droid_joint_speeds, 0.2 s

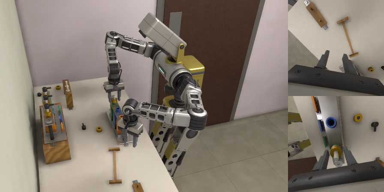R joints 106 28 -105 112 -80 78 -12, 376 -68 995, 0 0 -100, 100 7 0, 45. L joints 113 71 -109 109 97 -90 -103, 402 345 1023, 0 0 -100, 66 -75 0, 42. Torso joints 437. Base. Camera 706 1324 1983, -29 -78 -56, -94 33 3

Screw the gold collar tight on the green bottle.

[-0.14, 0.05, 0.14, -0.02, -0.04, 0.11, -1.99, 0.59, 0.00, -0.01, 0.00, 0.00, 0.00, 0.00, 0.01, 0.61, 0.001, 0.000, 0.000, 0.00]
